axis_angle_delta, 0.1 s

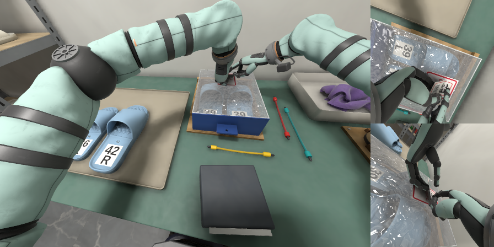R 731 -94 922, 9 17 -98, 48 85 20, 0, tips 27 66 80, 24 96 100, 4 33 54. L 709 -37 959, 83 -37 -43, 42 -10 90, 12, tips 13 -27 105, 17 -53 105, 4 -51 105. Base. Head 11 30. Camera 256 17 1191, 63 17 -75, 19 -98 -7

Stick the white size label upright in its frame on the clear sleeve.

right position: 0.1 -0.1 -0.4; rotation: -0.94 0.33 0.03 1.0; thumb: 0.0 0.0 -0.1; index: -0.1 -1.0 0.4; middle: 0.0 0.0 0.0
left position: 0.1 0.1 0.0; gripper: 1.5; thumb: -0.1 0.0 0.0; index: 0.0 -0.2 0.0; middle: 0.0 0.0 0.0
base: 0.0 0.0 0.0
